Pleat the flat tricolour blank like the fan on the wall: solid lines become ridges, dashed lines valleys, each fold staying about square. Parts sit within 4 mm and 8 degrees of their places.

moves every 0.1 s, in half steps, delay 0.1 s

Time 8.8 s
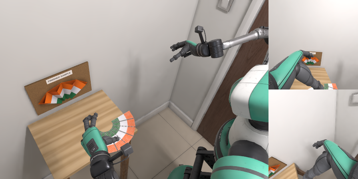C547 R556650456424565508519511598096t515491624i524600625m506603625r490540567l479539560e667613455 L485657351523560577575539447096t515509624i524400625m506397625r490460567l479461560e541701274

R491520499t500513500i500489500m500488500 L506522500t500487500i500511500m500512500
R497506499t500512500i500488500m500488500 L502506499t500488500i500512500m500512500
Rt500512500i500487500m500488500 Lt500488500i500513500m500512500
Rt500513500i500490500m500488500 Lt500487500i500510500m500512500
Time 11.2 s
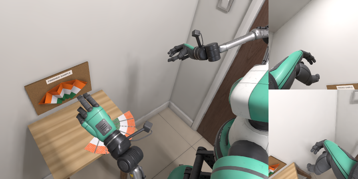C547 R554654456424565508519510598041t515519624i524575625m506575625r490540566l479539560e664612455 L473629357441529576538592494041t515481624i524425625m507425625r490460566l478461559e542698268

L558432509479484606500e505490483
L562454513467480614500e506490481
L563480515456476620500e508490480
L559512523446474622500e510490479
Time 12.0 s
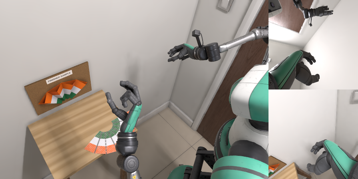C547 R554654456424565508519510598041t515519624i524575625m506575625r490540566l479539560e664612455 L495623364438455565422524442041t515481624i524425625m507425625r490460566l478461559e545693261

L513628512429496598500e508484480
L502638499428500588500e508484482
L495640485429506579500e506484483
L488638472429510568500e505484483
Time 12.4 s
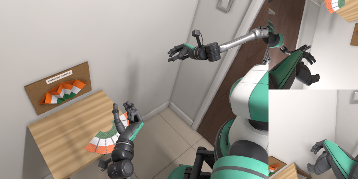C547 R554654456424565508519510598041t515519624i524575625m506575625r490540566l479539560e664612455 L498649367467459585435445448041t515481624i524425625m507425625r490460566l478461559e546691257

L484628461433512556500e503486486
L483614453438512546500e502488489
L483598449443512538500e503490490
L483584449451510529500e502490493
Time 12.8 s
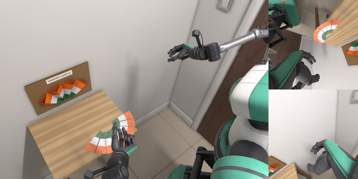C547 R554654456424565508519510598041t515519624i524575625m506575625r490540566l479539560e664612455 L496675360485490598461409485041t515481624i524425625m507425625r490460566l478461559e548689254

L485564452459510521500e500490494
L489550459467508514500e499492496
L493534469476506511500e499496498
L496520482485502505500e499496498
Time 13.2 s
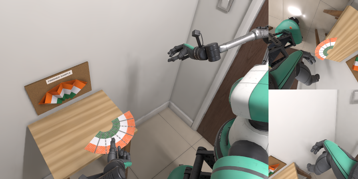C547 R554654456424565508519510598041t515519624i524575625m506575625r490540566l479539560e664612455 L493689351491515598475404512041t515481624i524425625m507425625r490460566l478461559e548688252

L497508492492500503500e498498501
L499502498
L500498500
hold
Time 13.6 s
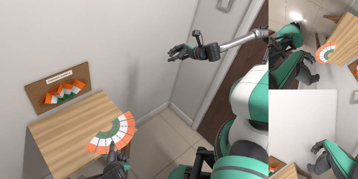C547 R554654456424565508519510598041t515519624i524575625m506575625r490540566l479539560e664612455 L493691349491519598477404517041t515481624i524425625m507425625r490460566l478461559e548687252

hold
R501498502
R500496506498500501500
R500492517494502502500
R498488530489506504500
R497484546486508507500e510536522
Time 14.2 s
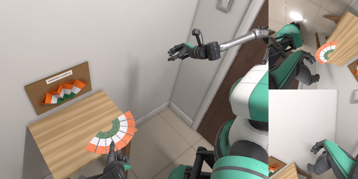C547 R554653457424565507519512597041t515519624i524575625m506575625r490540566l479539560e665613455 L493691349491519598477404517041t515481624i524425625m507425625r490460566l478461559e548687252

R497484561482510509500e511550530
R500488577476510509500e512562534
R502496589471510508500e512570534
R503508597467510510500e509580535
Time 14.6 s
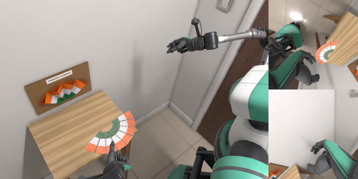C547 R553650468421561504524526594041t515519624i524575625m506575625r490540566l479539560e667622461 L493691349491519598477404517041t515481624i524425625m507425625r490460566l478461559e548687252

R505524602463510509500e502590535
R504542605458508509500e495600534
R501566602456504508500e488608530
R494592594453502506500e475614526
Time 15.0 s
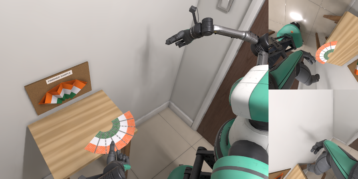C547 R554654488417556493527550582041t515519624i524575625m506575625r490540566l479539560e668640468 L493691349491519598477404517041t515481624i524425625m507425625r490460566l478461559e548687252

R484612580451498507500e464614519
R474636558451494505500e455614512
R461648533453488504500e442614504
R450658508454484502500e430610496
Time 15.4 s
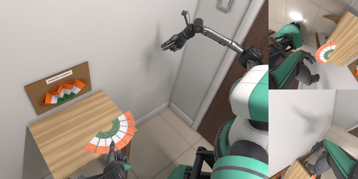C547 R551676503416547473523576561041t515519624i524575625m506575625r490540566l479539560e661663472 L493691349491519598477404517041t515481624i524425625m507425625r490460566l478461559e548687252

R437660480456482501500e423602488
R430660453458478502500e418592481
R426654431462476501500e415584471
R426642414467474502500
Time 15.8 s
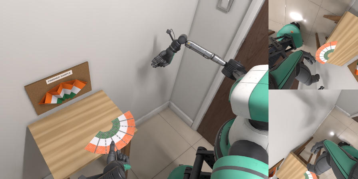C547 R539707499420533449515592537041t515519624i524575625m506575625r490540566l479539560e646684470 L493691349491519598477404517041t515481624i524425625m507425625r490460566l478461559e548687252

R430626400471474502500
R432610390475474501500
R438592388479474501500
R446578392482476502500
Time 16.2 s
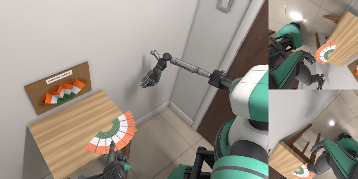C547 R525733479432519429508598518041t515519624i524575625m506575625r490540566l479539560e629697462 L493691349491519598477404517041t515481624i524425625m507425625r490460566l478461559e548687252

R458562402485480501500
R467548414489482500500
R475534430492486501500
R481524447494488502500
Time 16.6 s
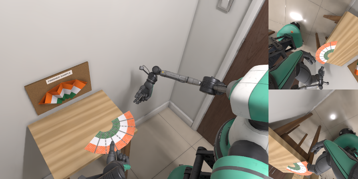C547 R516745459444510418505600508041t515519624i524575625m506575625r490540566l479539560e617702455 L493691349491519598477404517041t515481624i524425625m507425625r490460566l478461559e548687252

R489514470496494501500
R495504487
hold
hold
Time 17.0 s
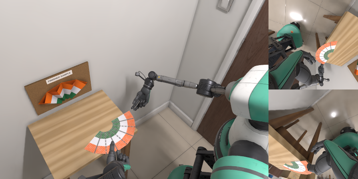C547 R514749451448507415504600505041t515519624i524575625m506575625r490540566l479539560e613703452 L493691349491519598477404517041t515481624i524425625m507425625r490460566l478461559e548687252

hold
R500500500
R498498494t500505500i500495500m500495500
R492496477502498499500
R484494461t500505500i500495500m500495500
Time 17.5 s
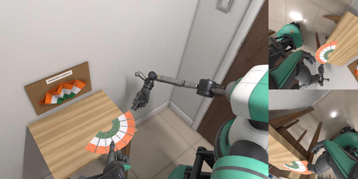C547 R513749451448507415504600505037t515521624i524572625m506573625r490540566l479539560e613703452 L493691349491519598477404517041t515481624i524425625m507425625r490460566l478461559e548687252

R475496449t500504500i500495500m500495500
R472500453t500504500i500495500m500495500
R477502461t500504500i500495500m500495500
R485502476t500504500i500494500m500495500
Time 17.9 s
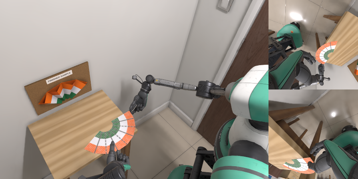C547 R509749441449508414504600506025t515526624i524566626m506566625r490540566l479539560e612705450 L493691349491519598477404517041t515481624i524425625m507425625r490460566l478461559e548687252

R494500489t500505500i500494500m500495500
Ri500494500m500495500
R500498500t499504500i500494500m500495500
Rt499505500i500494500m500495500
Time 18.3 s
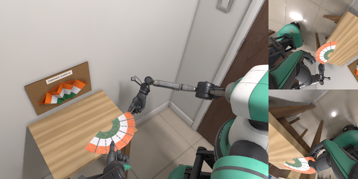C547 R507749439449508415504600506013t516531624i524559626m506560626r490540566l479539560e611705449 L493691349491519598477404517041t515481624i524425625m507425625r490460566l478461559e548687252

Rt500505500i500494500m500494500
Rt500505500i500494500m500494500
Rt500505500m500494500
Rt500505500
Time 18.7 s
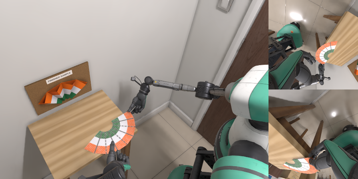C547 R507749439449508415504600506001t515537625i524552626m506553626r490540566l479539560e611705449 L493691349491519598477404517041t515481624i524425625m507425625r490460566l478461559e548687252

Rt500504499i499496499m500498499
Rt502518493i497489496m499492495r500501498l500500498
Rt504530485i495484493m499486491r500500497
Rt505535481i494482491m498484489r500500497l500500497
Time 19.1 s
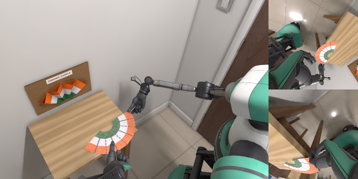C547 R507749439449508415504600506000t515539624i524550626m506551625r490540565l479539559e611705449 L493691349491519598477404517041t515481624i524425625m507425625r490460566l478461559e548687252

Ri494482491r500500497
Ri494480491m500484491r500500497l501501498
Rr500500497l501501498
R502484499r500500497l501501498
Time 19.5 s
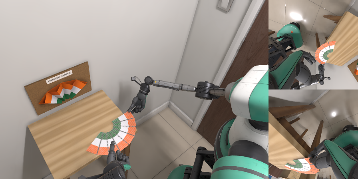C547 R507749439449508415504600506000t515540624i525549625m507551625r490540561l479540556e611705449 L493691349491519598477404517041t515481624i524425625m507425625r490460566l478461559e548687252

R501466497500502500500
R503444497499504498500t505529485i494486493m498486491r500501497l500500498
R502428495499504498500t504525489i495488495m499488493l500500498
R504414492499506496500l500500498
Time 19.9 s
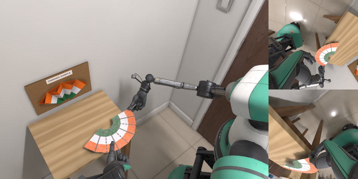C547 R508741439447508415505600506000t515540624i526548625m507551625r491541558l479541553e613705451 L493691349491519598477404517041t515481624i524425625m507425625r490460566l478461559e548687252

R505406485498510494500r499501499l500501498
R508404480497516491500t506527487i495485493 L501500502
R509404473496520489500t505524487i496488493m502490494r499501499 L500500506
R510406469493524488500t505526485i496486492m502489493r500501499e518490515 L497502522
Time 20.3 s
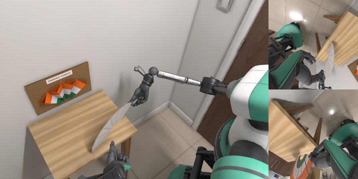C547 R509723436440510420511599505000t515546622i524547625m503547623r490542557l478541551e618702455 L493691350491519598477404517041t515481624i524425625m507425625r490460566l478461559e548687252

R509408465493526488500t504527484m501488492r500502499e509490512 L494502541502500499500
R505408462495526485500t502524486m499491494e498486511 L493506556501500497500
R503408461495528485500m500496497e487480511 L493506562
R500408460494528483500i495479490e475476507 L493504556
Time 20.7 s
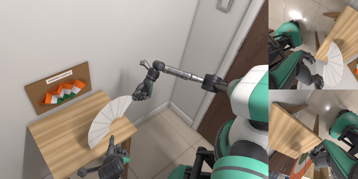C547 R510705429428514432521598499000t517551620i523553626m505539618r490543556l478542551e620699458 L492692358491519598476404516041t515481624i524425625m507425625r490460566l478461559e544690258

R498412460495528485500 L494502543
R498436471496520489500t503521487 L498502524
R499470485i493479490
Ri493480491
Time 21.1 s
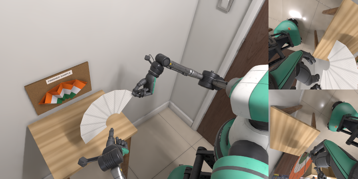C547 R509690423419520445529595492000t517552620i525551626m505539618r490543556l478542551e615694460 L491692366491519598476404516041t515481624i524425625m507425625r490460566l478461559e540692265

hold
L500498500
R498500501503498503500
R497502503512494510500
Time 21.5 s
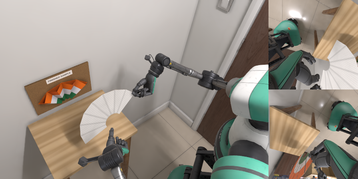C547 R509690423419520445529595492000t516552620i525551626m505539618r490543556l478542551e615694460 L491692366491519598476404516041t515481624i524425625m507425625r490460566l478461559e540692265

R496504506519492518500 L498500501499500498500
R494504506523492522500
R494504506523490522500 L497498503499500496500
R494504506522490520500 L497500503499500496500
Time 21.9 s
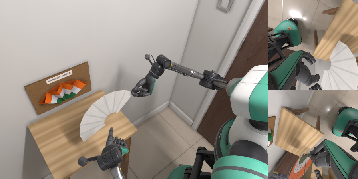C547 R508691424420517443517598506000t516552620i525551626m505539618r490543556l478542551e616694460 L491692366492519598475405517041t515481624i524425625m507425625r490460566l478461559e540692265

R494504506522490520500 L495500504498500494500
R493504505525492521500 L493500505498500494500
R494504506525492521500 L493498505498500494500
R494504506523492522500 L493498505498500494500
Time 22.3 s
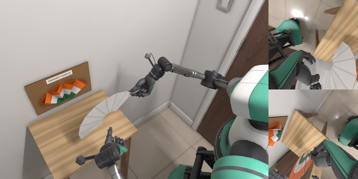C547 R506692425422516440502597523000t516552620i525551626m505539618r490543556l478542551e619695461 L489692367492521598471406518041t515481624i524425625m507425625r490460566l478461559e538692267

R494502506523490522500 L494498506496500495500
R493504505523490522500 L492500507495500493500
R494504506524490519500 L492498507495500493500
R494504506524492519500 L491500505497500492500
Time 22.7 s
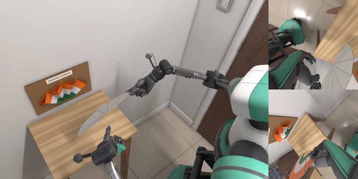C547 R505692426424514437486592537000t516552620i525551626m505539618r490543556l478542551e622695462 L488692368493524597467408520041t515481624i524425625m507425625r490460566l478461559e536691270

R494502506523492522500 L491498505498500494500
R493504505523490522500 L491500505497500492500
R494504506523490522500 L492498507495500493500
R494504506522490520500 L492500507495498493500
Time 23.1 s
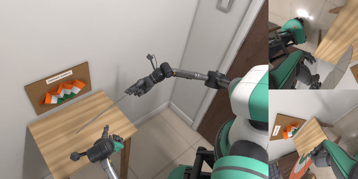C547 R504693427426514434471582550000t516552620i525551626m505539618r490543556l478542551e625696462 L486692369495526596463410522041t515481624i524425625m507425625r490460566l478461559e534690274

R494502506522492520500 L492498507496498495500
R494502506523492522500 L494498506498500494500
R494502506523492522500 L493498505498500494500
R494504506523490522500 L495500504498500494500
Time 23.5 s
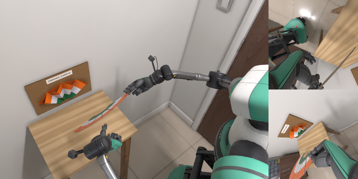C547 R502694428428514432457568559000t516552620i525551626m505539618r490543556l478542551e627696462 L485692371496528596459412524041t515481624i524425625m507425625r490460566l478461559e532689277

R494502506525490521500 L495500504499500496500
R494504506523490522500 L495500504499500496500
R494502506523492522500
R494504506522492520500 L498498501
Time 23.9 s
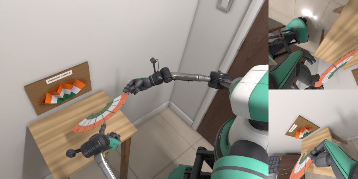C547 R501695430431515429444550565000t516552620i525551626m505539618r490543556l478542551e629696463 L484692371497530595457414525041t515481624i524425625m507425625r490460566l478461559e531689279

R495502504519492517500
R497502503512496510500
L500500500
hold
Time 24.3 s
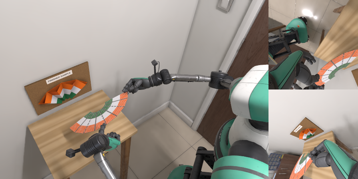C547 R500695430433517428437537568000t516552620i525551626m505539618r490543556l478542551e630696463 L483692372496530595457414525041t515481624i524425625m507425625r490460566l478461559e531688280

hold
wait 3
R499498498
hold
hold
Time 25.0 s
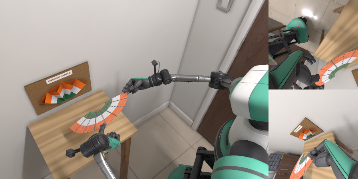C547 R500695430433517428437537568000t516552620i525551626m505539618r490543556l478542551e630697463 L483692372496530595457414525041t515481624i524425625m507425625r490460566l478461559e531689280

hold
L501506527501496497500t500495500i500505500m500505500
L504516552504492494500
L503520567t500495500i500505500m500505500
L498518560502496499500t500496500i500505500m500505500
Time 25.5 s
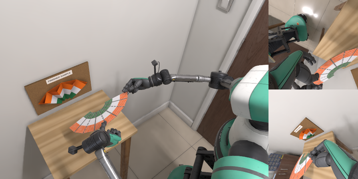C547 R500695430433517428437537568000t516552620i525551626m505539618r490543556l478542551e630697463 L484694378494528596454414523033t515477624i524429625m507429625r490460566l478461559e530689283

L496512548t500496500i500505500m500505500
R502498499 L498510530t500496500i500505500m500505500
L499504515t500496500i500505500m500505500
Lt500495500i500505500m500505500
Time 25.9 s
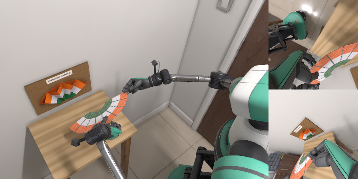C547 R500695430433517428437537568000t516552620i525551626m505539618r490543556l478542551e630697463 L483697387493528596454414522023t515473625i524435626m507435625r490460566l478461559e529690289

Lt500495500i500506500m500505500
Lt500495500i500506500m500506500
Lt500495500i500506500m500506500
Lt500495500i500506500m500506500
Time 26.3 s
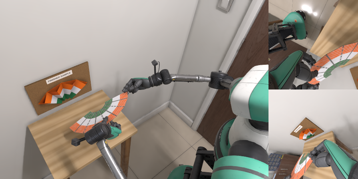C547 R500695430433517428437537568000t516552620i525551626m505539618r490543556l478542551e630696463 L483697387493528596454414522010t516467625i524442626m507442626r490460566l478461559e529690290

Lt499495500i500506500m500506500
Lt499495500i500505500m500505500
Lt500495500
Lt501493498i499505498m499504498
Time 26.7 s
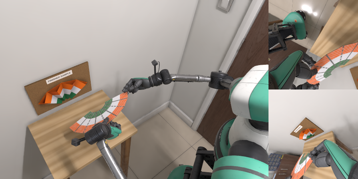C547 R500695430433517428437537568000t516552620i525551626m505539618r490543556l478542551e630696463 L483697387493528596454414522000t515462625i524448626m507448626r490460566l478461559e529690290

Lt502480491i497511495m498510494r500500497l501500498
Lt504468483i495516492m498516490
Lt505465481i494517492m499517490r500500497l501499497
Li495518492m499517490r500500497
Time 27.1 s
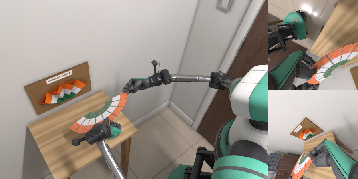C547 R500695430433517428437537568000t516552620i525551626m505539618r490543556l478542551e630697463 L483697387493528596454414522000t514460624i523449625m506449625r490460564l479461557e529690290

Li495518491r500500497l501500498
Lr500500497l500500498
Lr500500497l500500498
Ri494482491
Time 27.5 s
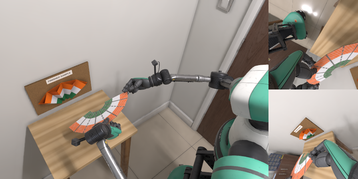C547 R500695430433517428437537568000t516552620i525551626m505539618r490543556l478542551e630697463 L483697387493528596454414522000t515460624i524450625m506449625r490460560l479460555e529690290

Lm498516490r500499497l500499498
hold
Ri493480490
Lr499499499l500499498
Ri493480491
hold
Rt502516491i494485493m500499500r500500501l500500501 Lr500499499
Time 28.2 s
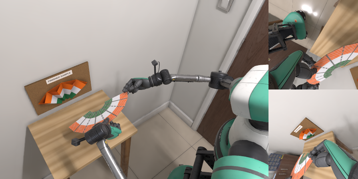C547 R500695430433517428437537568000t517552620i525550625m505539618r490543556l478542551e630697463 L483697387493528596454414522000t515460624i524450625m506449625r490459557l478458551e529690290

Rt500499499i498497498m500511504r500499502l501499503
Rt499477505i500515501m501521506r500499505l501498507
Rt499472505i500518499m500527506r500498505l500499504
Rt498471506m501527507l500499502 L499498498
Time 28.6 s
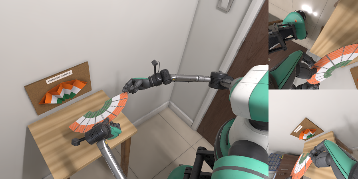C547 R500695430433517428437537568000t517552619i525554626m505543618r490542559l479540554e630697463 L483697387493528596454414522000t515460624i524450625m506449625r490458556l478458551e529690290

Rt496480501i499509499m502524503r500500502l500500502
Rt498489500r500500502
Rt499498499m501503500r500500502
Rt500502500m500495500r500500502l500500502
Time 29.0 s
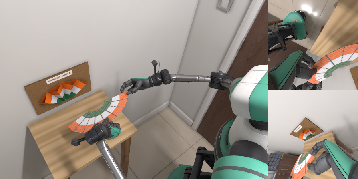C547 R500695430433517428437537568038t515520624i524570625m507576625r490541563l478540558e630696463 L483697387493528596454414522000t515460624i524450625m506449625r490458556l478458551e529690290

Rm499494500r500500502
hold
Rr500499501
Rr500499501l501499500
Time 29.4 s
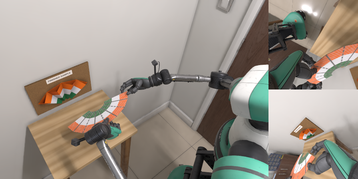C547 R500695430433517428437537568034t515522624i524571625m506571625r490541565l478540559e630696463 L483697387493528596454414522000t515460624i524450625m506449625r490458556l478458551e529690290

R503498501
hold
hold
R504498505
R511498513
